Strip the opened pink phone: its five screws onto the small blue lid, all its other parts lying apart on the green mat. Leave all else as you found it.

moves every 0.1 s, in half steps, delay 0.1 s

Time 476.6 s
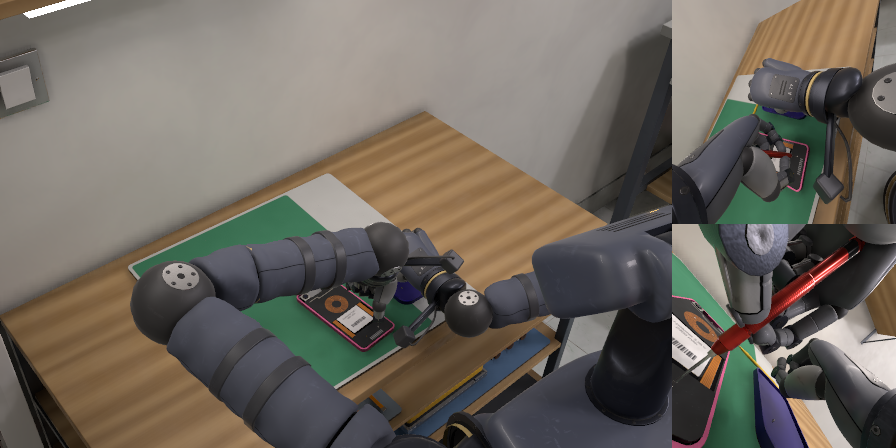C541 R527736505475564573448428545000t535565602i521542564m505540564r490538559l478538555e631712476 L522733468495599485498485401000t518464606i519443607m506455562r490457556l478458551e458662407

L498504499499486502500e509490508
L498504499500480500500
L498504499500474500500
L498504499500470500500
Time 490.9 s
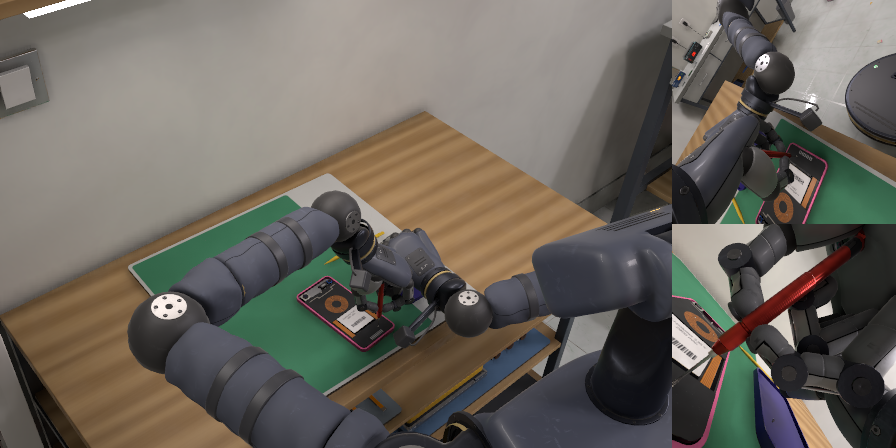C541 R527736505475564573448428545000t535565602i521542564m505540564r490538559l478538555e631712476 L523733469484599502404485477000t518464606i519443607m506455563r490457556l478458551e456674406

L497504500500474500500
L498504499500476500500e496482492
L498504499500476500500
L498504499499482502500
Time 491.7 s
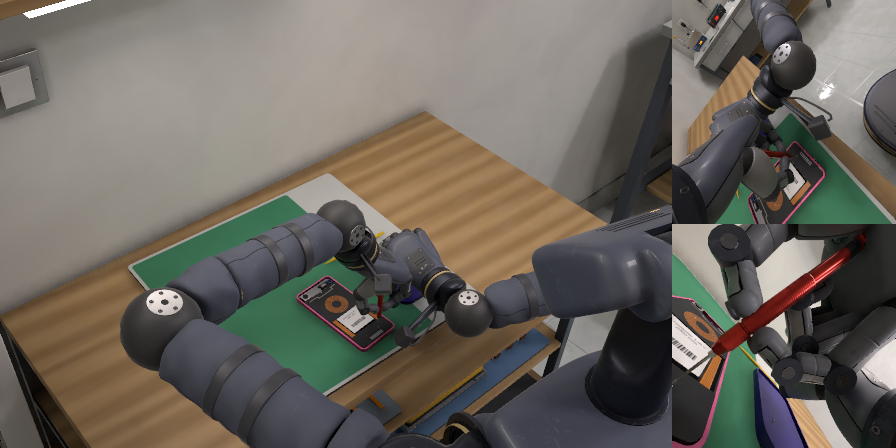C541 R527736505475564573448428545000t535565602i521542564m505540564r490538559l478538555e631712476 L522733469484599498413485453000t518464606i519443607m506455563r490457556l478458551e454670404

hold
hold
L498498499
L498494499500502500500
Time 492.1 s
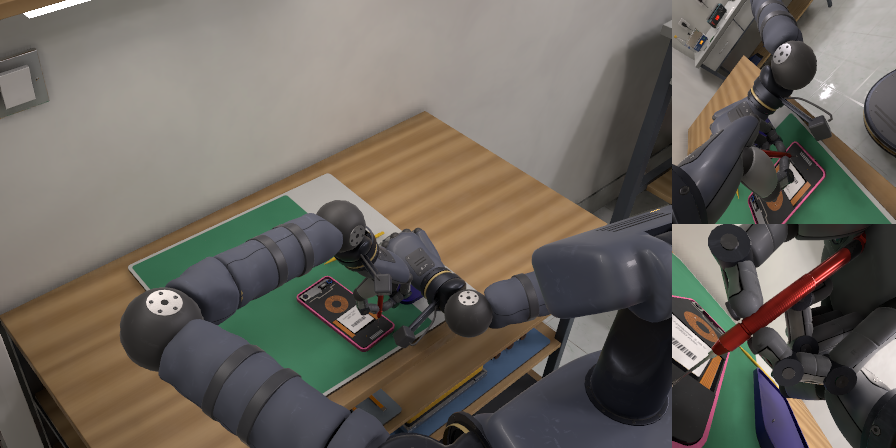C541 R527736505475564573448428545000t535565602i521542564m505540564r490538559l478538555e631712476 L522733469484599498413485453000t518464606i519443607m506455563r490457556l478458551e454670404

L501494498498512499500
L503494500498524499500
L503496500497540500500
L503496500499552502500
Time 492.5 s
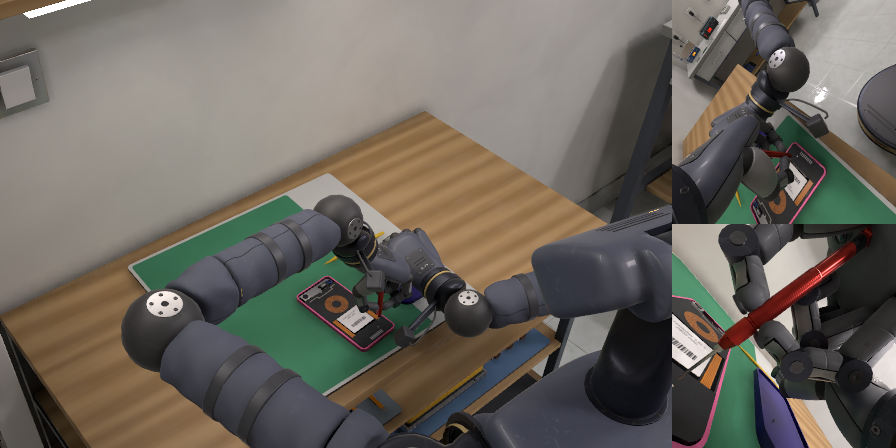C541 R527736505475564573448428545000t535565602i521542564m505540564r490538559l478538555e631712476 L522732469484599499408485464000t518464606i518443608m506455563r490457556l478458551e455671404

L503498500500556500500
L503498500500554500500
L500500500500542500500e513504516
L501502498500528500500
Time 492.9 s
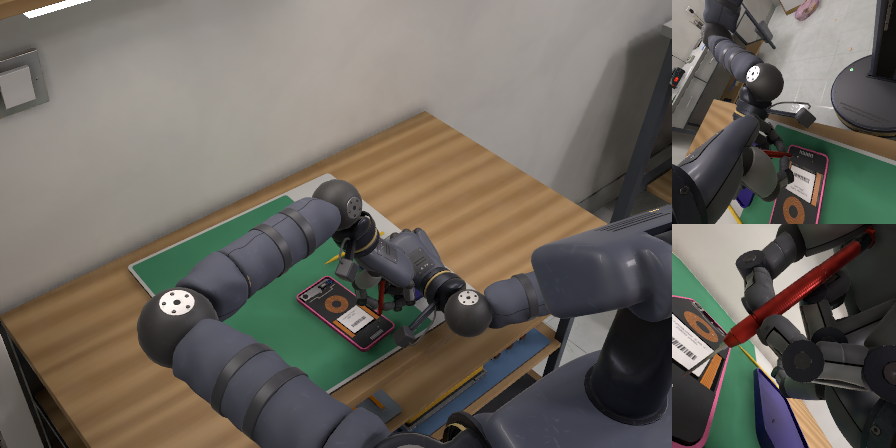C541 R527736505475564573448428545000t535565602i521542564m505540564r490538559l478538555e631712476 L523731469485599505401485504000t518464606i518443608m506455563r490457556l478458551e458675409

L500502500500514500500
L500504500
L500504500500498500500
L500502500500496500500
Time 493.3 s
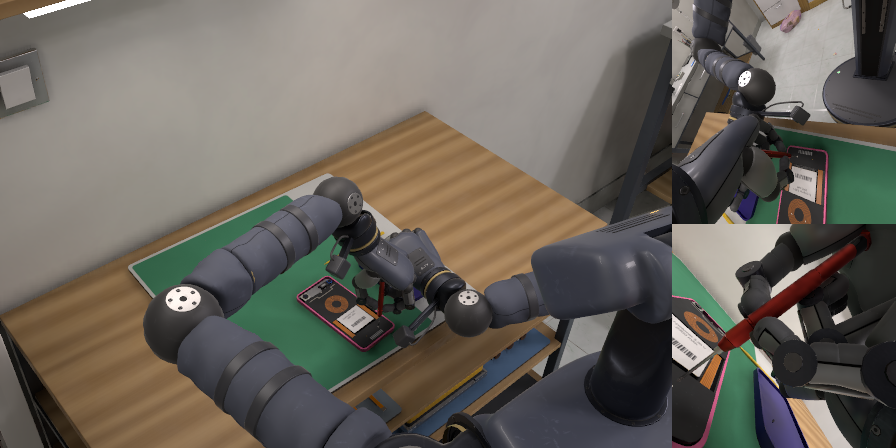C541 R527736505475564573448428545000t535565602i521542564m505540564r490538559l478538555e631712476 L523732469485599506402485513000t518464606i518443608m506455563r490457556l478458551e459676411

L500500500500494500500
L500500500500494500500
L500500500500494500500
L498500499500494500500
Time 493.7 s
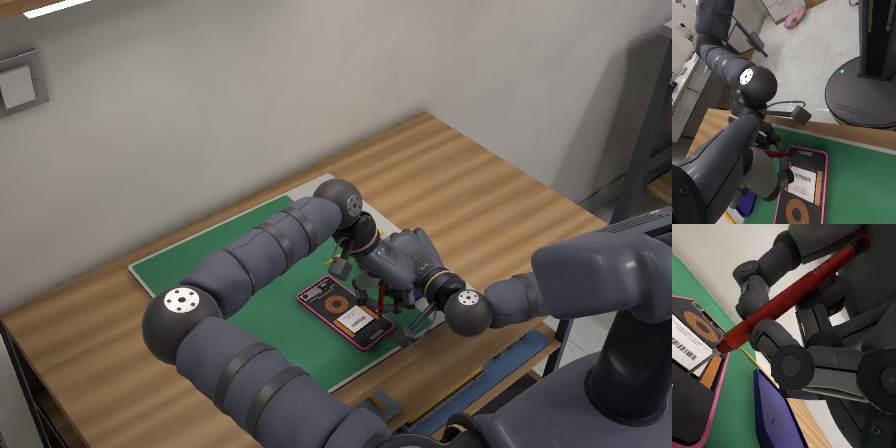C541 R527736505475564573448428545000t535565602i521542564m505540564r490538559l478538555e631712476 L523732469485599505402485509000t518464606i518443608m506455563r490457556l478458551e459676410

L498500499500494500500
hold
hold
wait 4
L500500500500498500500
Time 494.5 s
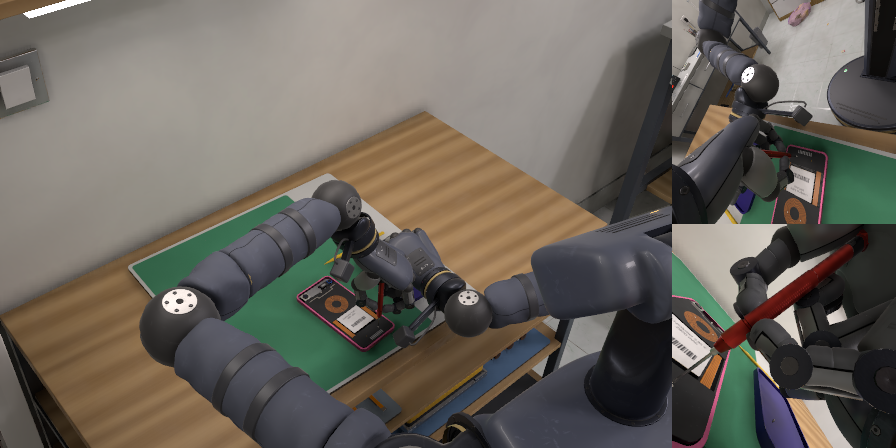C541 R527736505475564573448428545000t535565602i521542564m505540564r490538559l478538555e631712476 L523732469485599505401485505000t518464606i518443608m506455563r490457556l478458551e458676410

L500500500500496500500
L500502500500494500500
L500502500500494500500
L500502500500494500500
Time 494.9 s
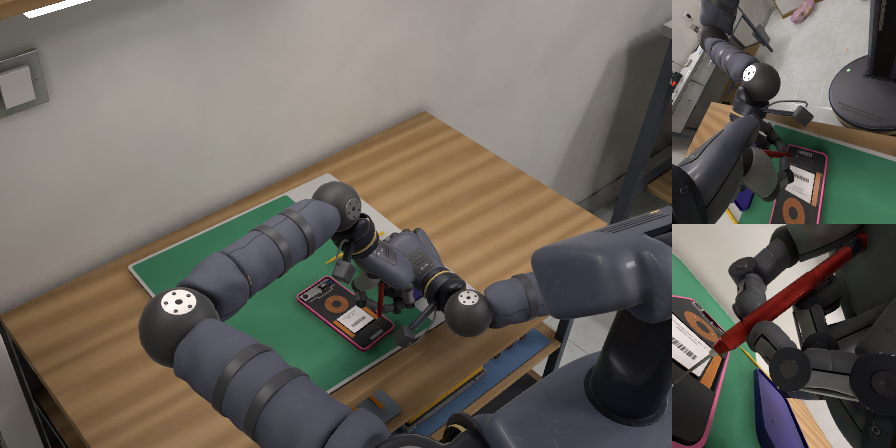C541 R527736505475564573448428545000t535565602i521542564m505540564r490538559l478538555e631712476 L523733469485599504401485502000t518464606i518443608m506455563r490457556l478458551e458676409

L500502500500492500500
L500502500500490500500
L500502500500488500500
L498504499500488500500
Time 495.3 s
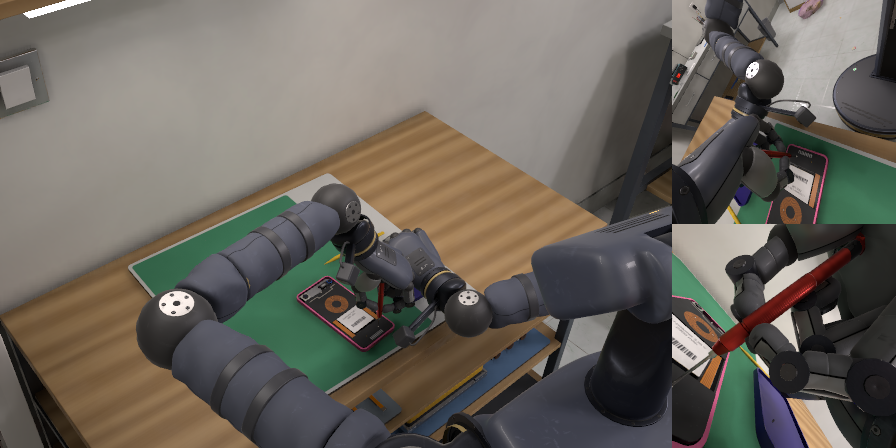C541 R527736505475564573448428545000t535565602i521542564m505540564r490538559l478538555e631712476 L523733469485599504401485496000t518464606i519443608m506455563r490457556l478458551e457676409

L498504499500486500500
L499504502500484500500
L499504502500484500500
L498504499500480500500
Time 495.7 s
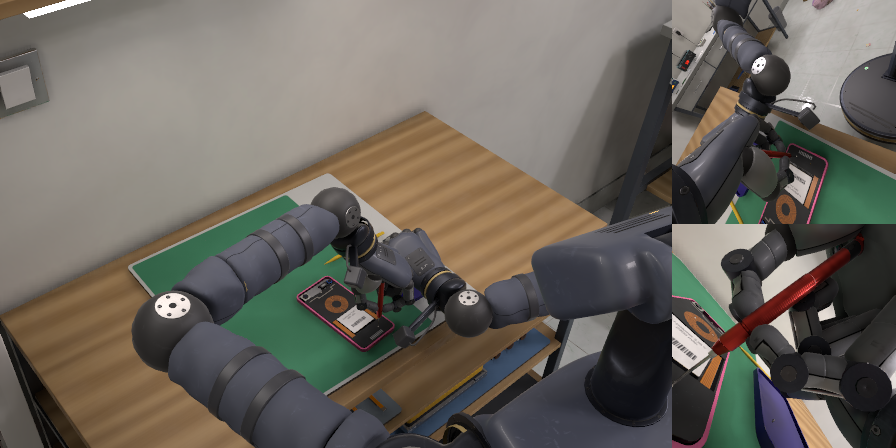C541 R527736505475564573448428545000t535565602i521542564m505540564r490538559l478538555e631712476 L523733469485599502402485485000t518464606i519443607m506455563r490457556l478458551e456675407

L498504499499476502500e493484489
L498504499499476502500
L499504502500476500500
L497504500500476500500
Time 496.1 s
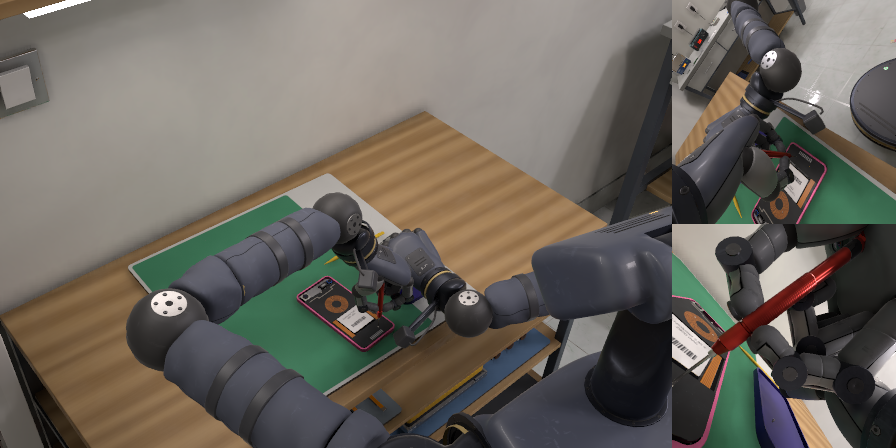C541 R527736505475564573448428545000t535565602i521542564m505540564r490538559l478538555e631712476 L523733469484599499406485468000t518464606i519443607m506455563r490457556l478458551e455673406

L497504500500476500500
L498504499500482500500
L500504500500488500500
hold
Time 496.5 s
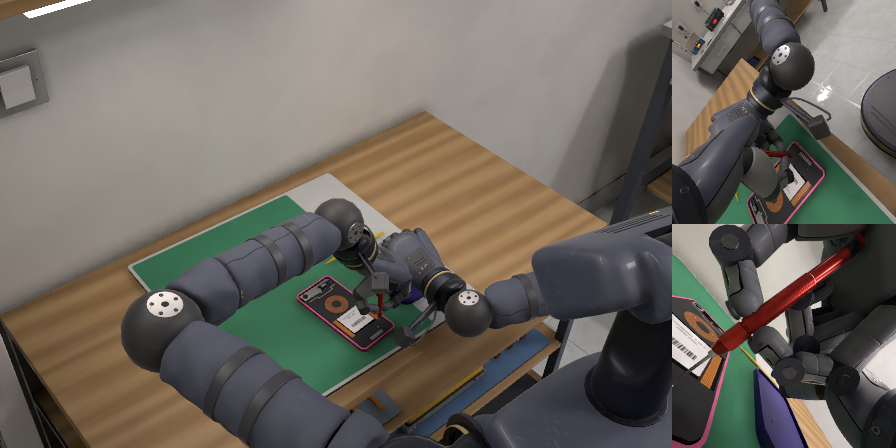C541 R527736505475564573448428545000t535565602i521542564m505540564r490538559l478538555e631712476 L522733469485599497412485455000t518464606i519443607m506455563r490457556l478458551e454671404

hold
hold
hold
L498504499500494500500
L498504499500486500500
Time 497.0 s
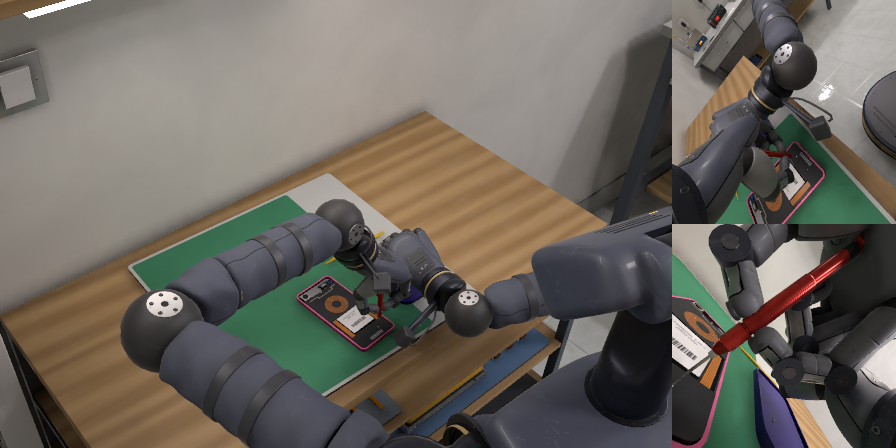C541 R527736505475564573448428545000t535565602i521542564m505540564r490538559l478538555e631712476 L522733469485599496413485453000t518464606i519443607m506455563r490457556l478458551e454671404

L498504499499480502500
L500504500499476502500
L499504502500472500500
L498504499500472500500e501486498
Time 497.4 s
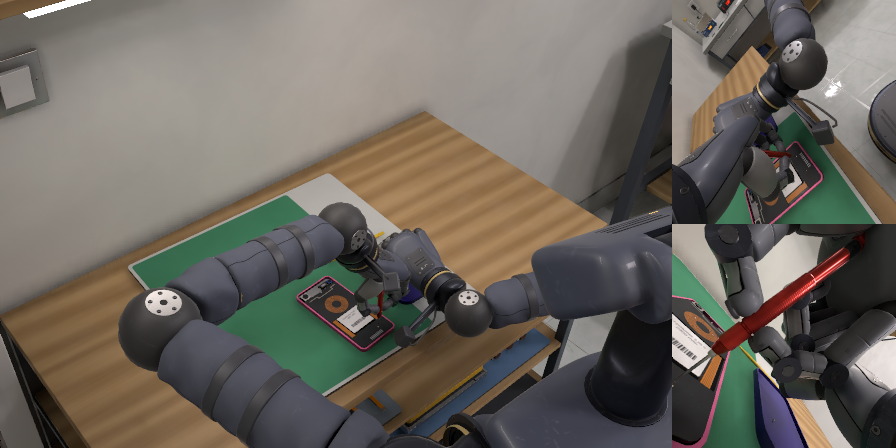C541 R527736505475564573448428545000t535565602i521542564m505540564r490538559l478538555e631712476 L522733469485599494420485441000t518464606i519443607m506455563r490457556l478458551e454669403

L498504499500472500500
L498504499500472500500
L498504499500472500500
L498504499499472502500
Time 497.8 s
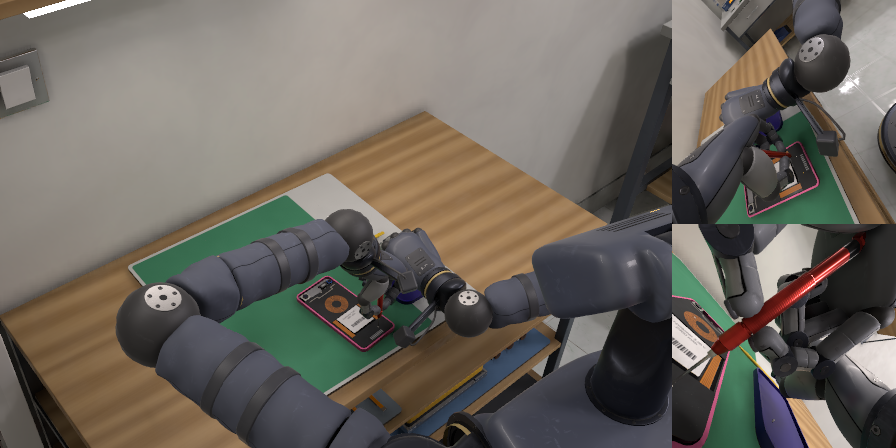C541 R527736505475564573448428545000t535565602i521542564m505540564r490538559l478538555e631712476 L522733469487599491435485426000t518464606i519443607m506455563r490457556l478458551e454667402

L498504499499472502500
L499504502500472500500e508488506
L498504499500472500500
L498504499500472503500
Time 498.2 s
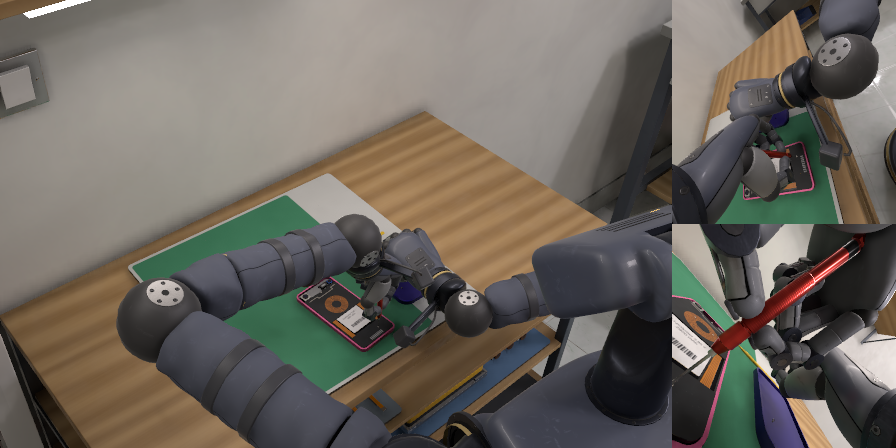C541 R527736505475564573448428545000t535565602i521542564m505540564r490538559l478538555e631712476 L522733469490599489452485414000t518464606i519443607m506455563r490457556l478458551e455664403

L498504499500470503500
L500504500500470500500
L498504499500472500500
L498504499499472502500
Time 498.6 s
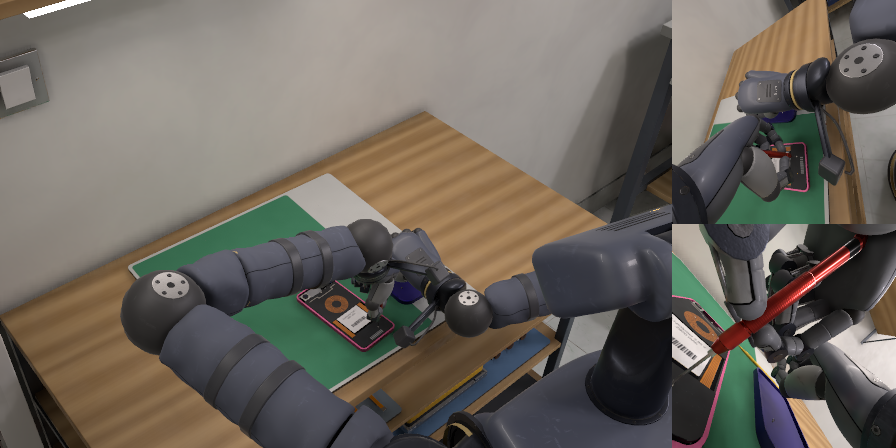C541 R527736505475564573448428545000t535565602i521542564m505540564r490538559l478538555e631712476 L522733468492599487471485405000t518464606i519443607m506455563r490457556l478458551e456663404

L500504500499472502500
L500504500500472500500e510494510
L498504499500478500500
L498504499500486500500t500492496i501505498m500500499
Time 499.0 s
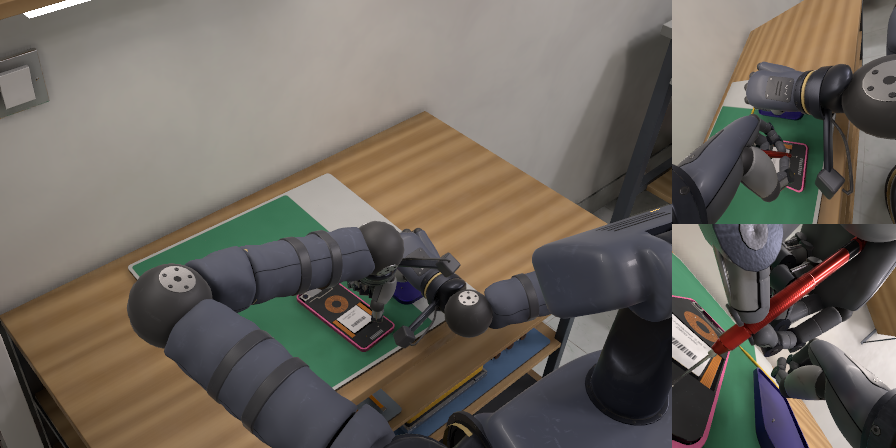C541 R527736505475564573448428545000t535565602i521542564m505540564r490538559l478538555e631712476 L522733468495599485492485401000t518464606i519443607m506455563r490457556l478458551e457662406

hold
L500504500499498502500
hold
hold
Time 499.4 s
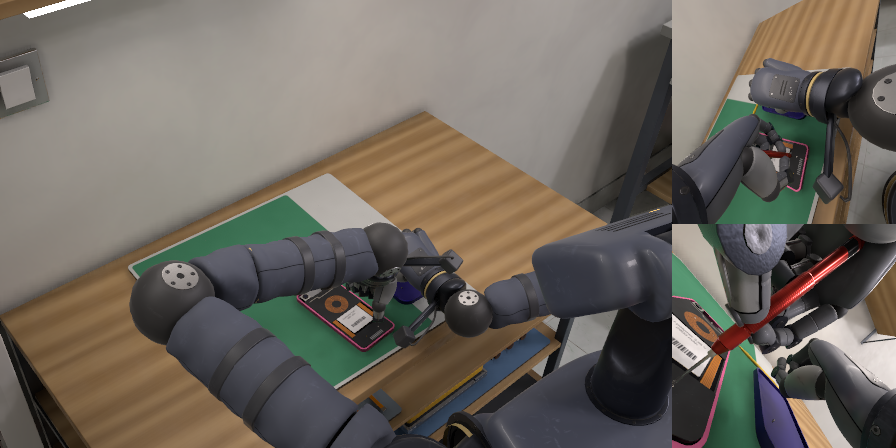C541 R527736505475564573448428545000t535565602i521542564m505540564r490538559l478538555e631712476 L522733468496599485498485401000t517464606i519443607m506454563r490457556l478458551e458662407

hold
L500504500500494500500
L500504500500488500500
L498504499500480500500
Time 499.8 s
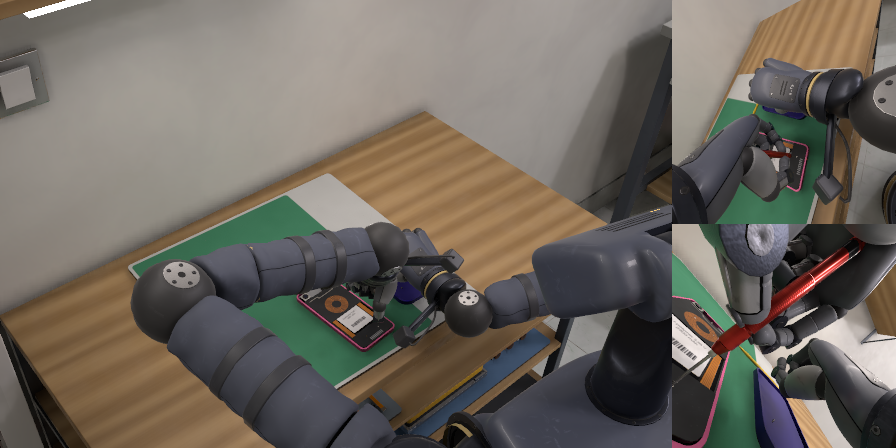C541 R527736505475564573448428545000t535565602i521542564m505540564r490538559l478538555e631712476 L522733468496599485500485401000t517464606i519443607m506454563r490457556l478458551e458662407

L498504499500474500500
L500504500499472502500
L500504500499470502500e517492517
L500504500500470500500
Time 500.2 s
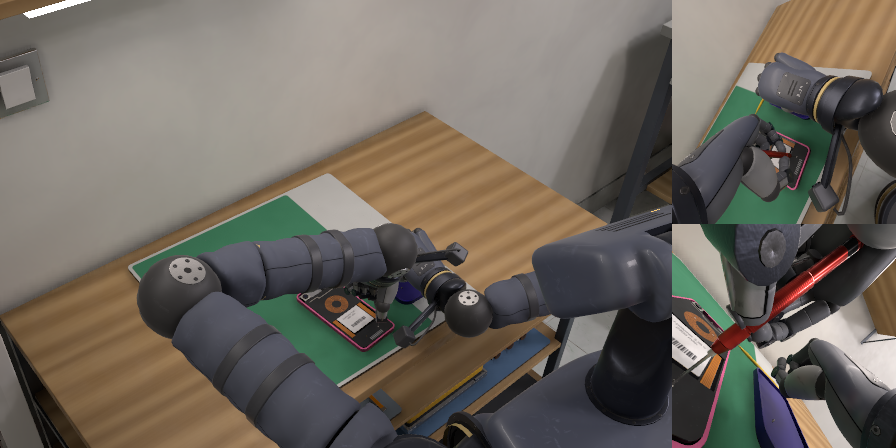C541 R527736505475564573448428545000t535565602i521542564m505540564r490538559l478538555e631712476 L522733468499599485517485403000t517464606i519443607m506454563r490457556l478458551e460662409

L498504499500470500500
L500504500497472500500
L500504500497472500500
L500504500500470500500
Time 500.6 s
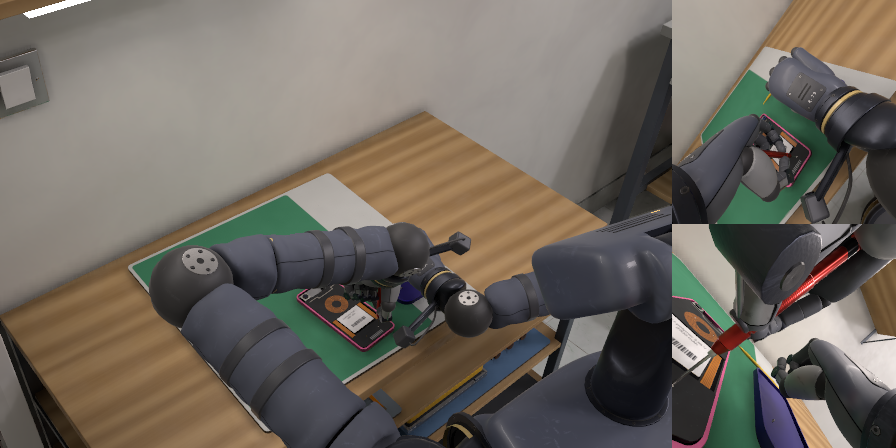C541 R527736505475564573448428545000t535565602i521542564m505540564r490538559l478538555e631712476 L522733468502599484538485409000t517464606i519443607m506454563r490457556l478458551e463660412

L500504497500470500500
L500504497499470502500
L500504500499472502500e520494517
L500504500500472500500
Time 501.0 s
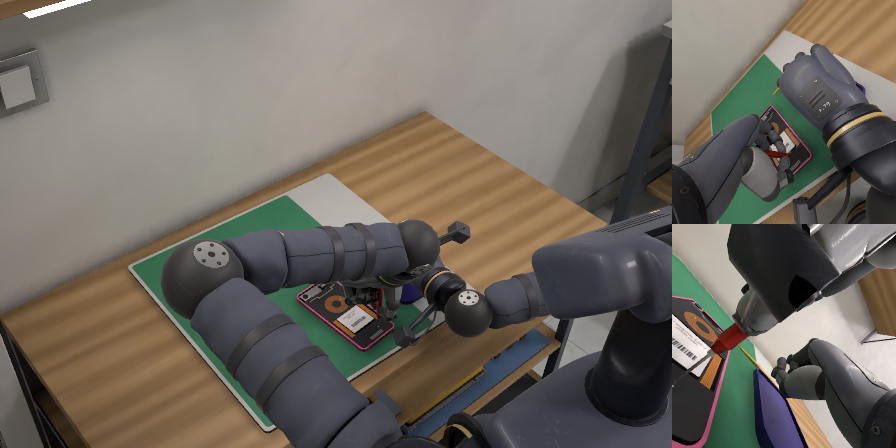C541 R527736505475564573448428545000t535565602i521542564m505540564r490538559l478538555e631712476 L522733468506599485557485419000t517464606i519443607m506454563r490457556l478458551e466661415

L501504498500470500500
L500504500499470502500
L500504500499470502500
L501504498500472500500
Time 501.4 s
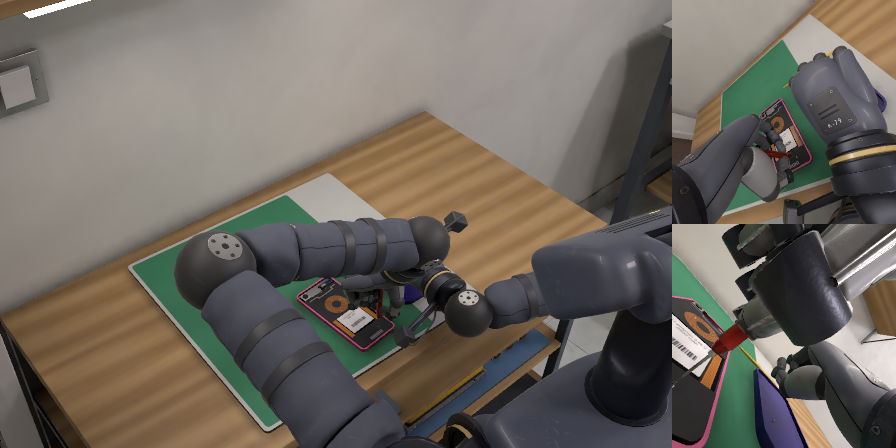C541 R527736505475564573448428545000t535565602i521542564m505540564r490538559l478538555e631712476 L522733468509599487573485434000t517464606i519443607m506454562r490457556l478458551e469660418

L500504500500472500500
L500504500498470499500
L501504498498470499500
L501504498499470502500e515498513
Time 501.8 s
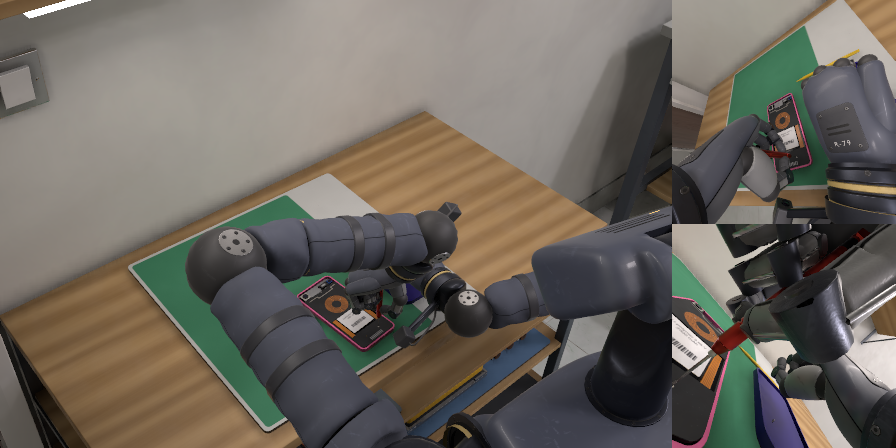C541 R527736505475564573448428545000t535565602i521542564m505540564r490538559l478538555e631712476 L523733467512599489586485451000t517464606i519443607m506454562r490457556l478458551e472661420

L501504498499472502500
L500504500500472500500
L500504500500470500500
L500504500499470502500
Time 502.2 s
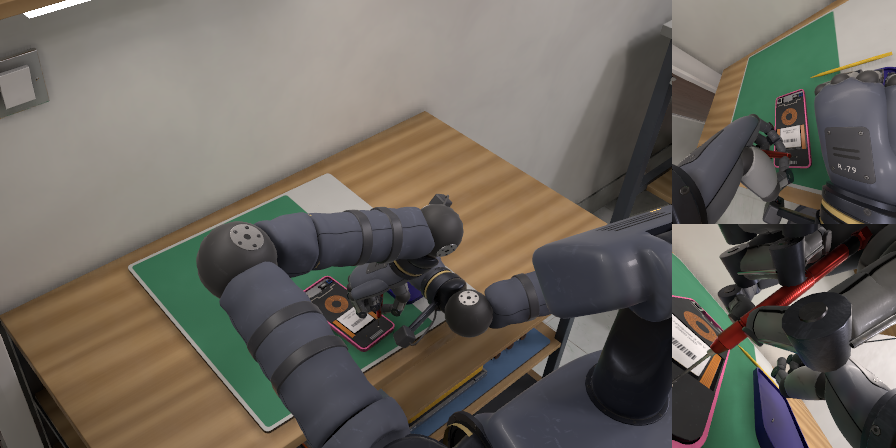C541 R527736505475564573448428545000t535565602i521542564m505540564r490538559l478538555e631712476 L523733467514599492594485470000t517464606i519443607m506454562r490457556l478458551e475661422

L503504500498472499500
L501504498498472499500
L500504500500470500500e514500509
L502504501500470500500e519486508
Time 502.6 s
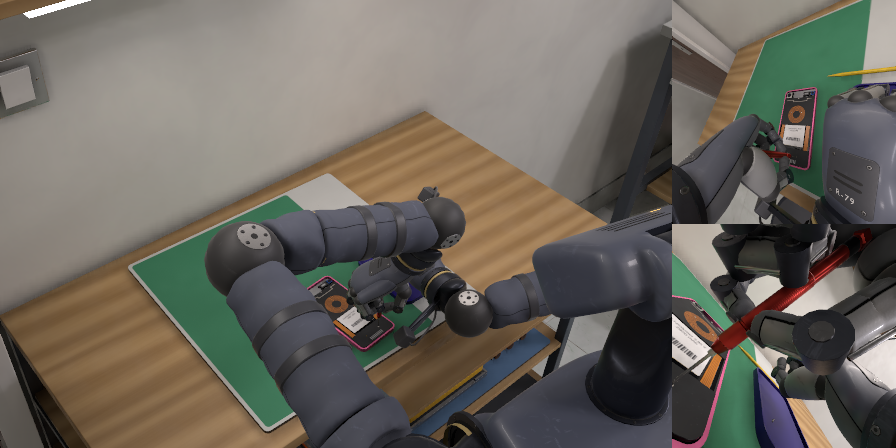C541 R527736505475564573448428545000t535565602i521542564m505540564r490538559l478538555e631712476 L523733467515599495598484492000t517464606i519443607m506454562r490457556l478458551e477662424

L503504500499472502500e518484507
L500504500499478502500
L500504500498486499500t502492495i501505498
hold
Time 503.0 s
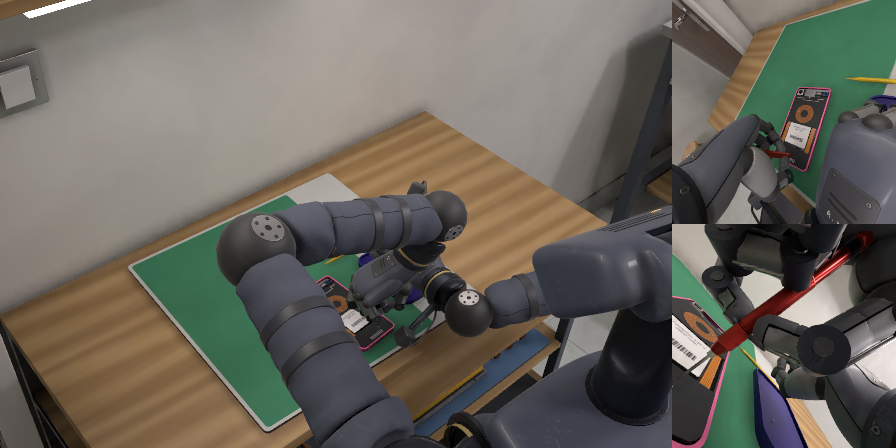C541 R527736505475564573448428545000t535565602i521542564m505540564r490538559l478538555e631712476 L523733468515599498598485511000t517464606i519443608m506454562r490457556l478458551e480660426

L500504500500498500500
hold
hold
hold
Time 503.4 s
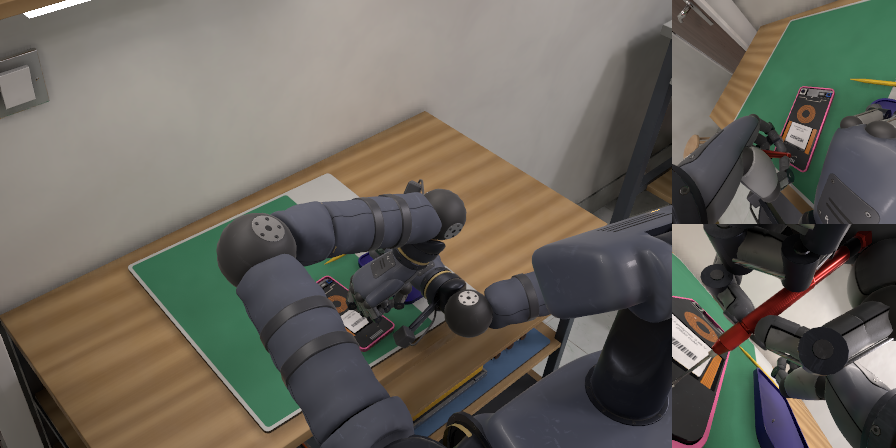C541 R527736505475564573448428545000t535565602i521542564m505540564r490538559l478538555e631712476 L523733468516599498598485514000t518464606i519443608m506454562r490457556l478458551e480660426

hold
hold
hold
hold
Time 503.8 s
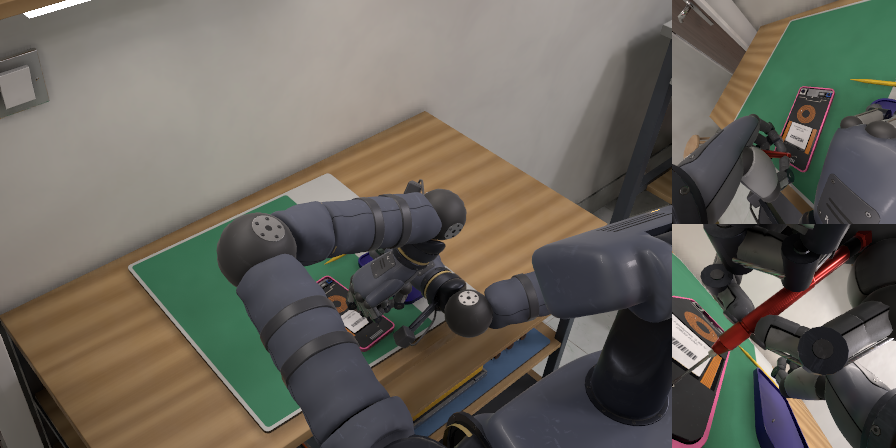C541 R527736505475564573448428545000t535565602i521542564m505540564r490538559l478538555e631712476 L523733468516599498598485514000t518464606i519443608m506454562r490457556l478458551e480660426

L500502500
L500498500
L500496500498502499500
L500494500498514499500e498490496
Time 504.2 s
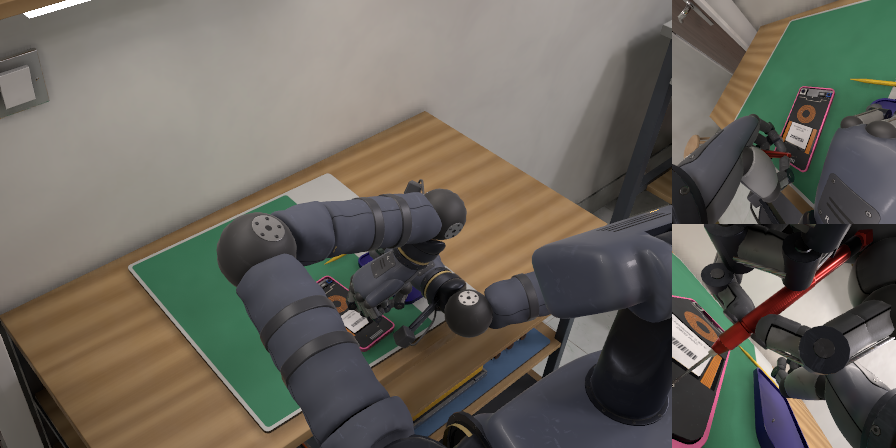C541 R527736505475564573448428545000t535565602i521542564m505540564r490538559l478538555e631712476 L523733467516599498598485514000t518464606i519443608m506454562r490457556l478458551e480660426

L500492500500530500500
L498494499500552500500
L497496500500572500500
L497498503500586500500e472484474
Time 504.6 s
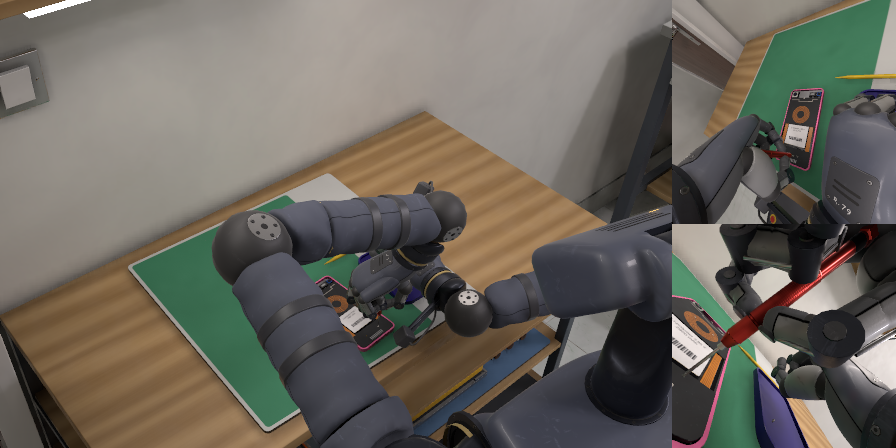C541 R527736505475564573448428545000t535565602i521542564m505540564r490538559l478538555e631712476 L523732467515599494598484492000t518463606i519443608m506454562r490457556l478458551e478658424

L499498502500594500500
L500498503500598500500
L500498503500598500500e454500459
L499500502500598500500
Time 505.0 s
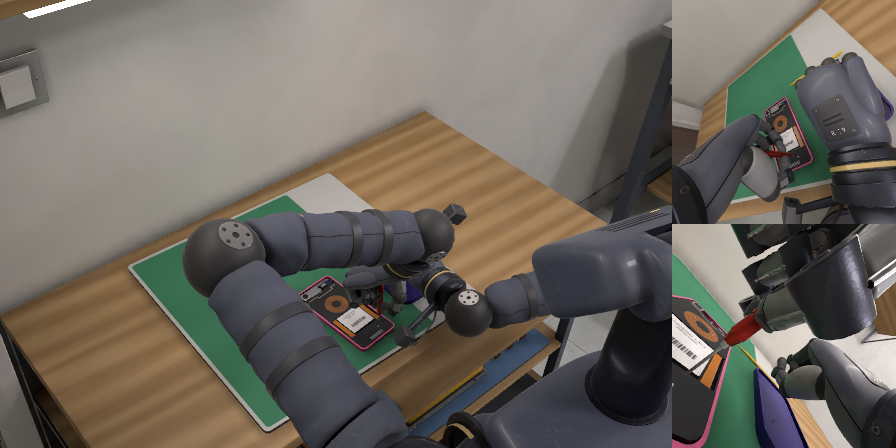C541 R527736505475564573448428545000t535565602i521542564m505540564r490538559l478538555e631712476 L523731468508599485571484431000t518463606i519443608m506454562r490457556l478458551e470656417

L500500500501598498500
L502500501501598498500e455514455
L502500501500598500500t501493497
L502500501500594500500
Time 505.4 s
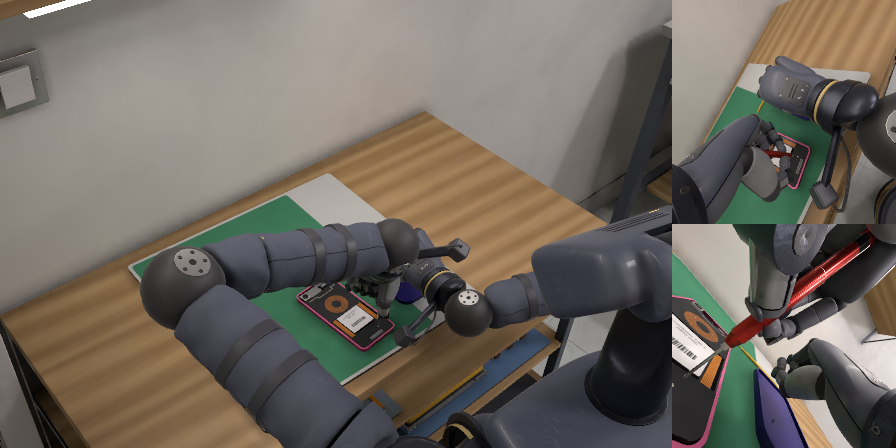C541 R527736505475564573448428545000t535565602i521542564m505540564r490538559l478538555e631712476 L522731468496599484505484401000t518463606i519443608m506454562r490457556l478458551e460658408

L502500501500590500500
L500500503501588498500
L502500501501588498500
L502500501500590500500
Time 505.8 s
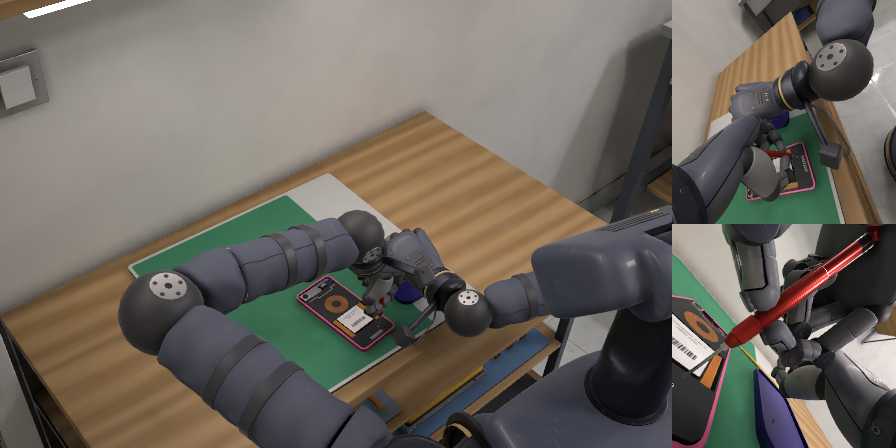C541 R527736505475564573448428545000t535565602i521542564m505540564r490538559l478538555e631712476 L522731469487599490441484421000t518463606i519443608m506454562r490457556l478458551e455663403

L503500500500594500500e505554519
L503500500500592500500
L501500498500582500500
L501500498500564500500
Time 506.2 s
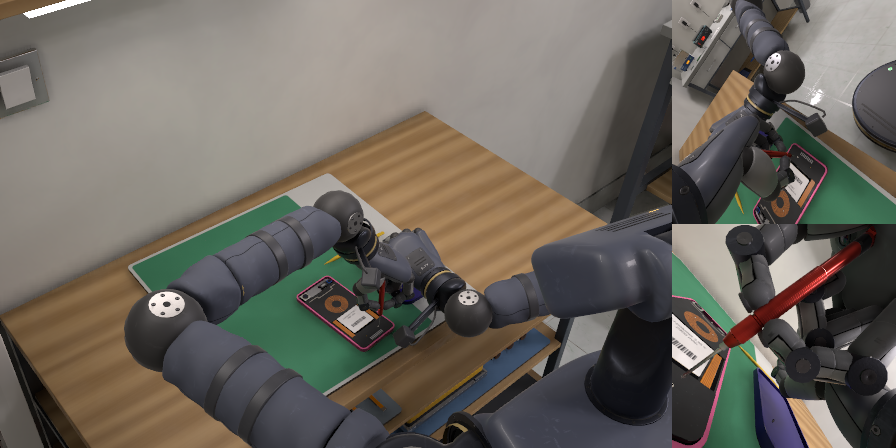C541 R527736505475564573448428545000t535565602i521542564m505540564r490538559l478538555e631712476 L523731469484599500404485475000t518463606i519443608m506454562r490457556l478458551e456673406

L501502498500546500500
L501502498500528500500
L500504500502512501500
L500504500
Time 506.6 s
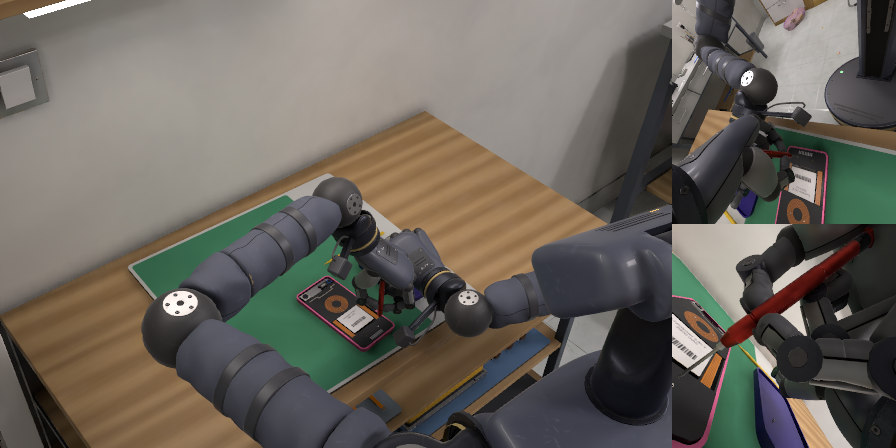C541 R527736505475564573448428545000t535565602i521542564m505540564r490538559l478538555e631712476 L523732469486599506402485511000t518463606i519443608m506454562r490457556l478458551e459677410

L500502500500498500500
L500502500500494500500
L500502500500492500500
L500500500500494500500
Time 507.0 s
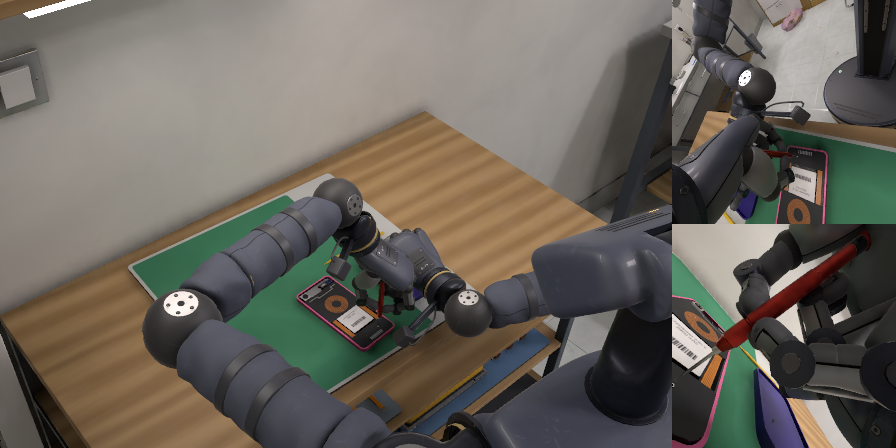C541 R527736505475564573448428545000t535565602i521542564m505540564r490538559l478538555e631712476 L523732469485599506402485511000t518463606i519443608m506454562r490457556l478458551e459677410

L500500500500494500500
L500500500500494500500e497490495
L500500500500496500500
L498498499
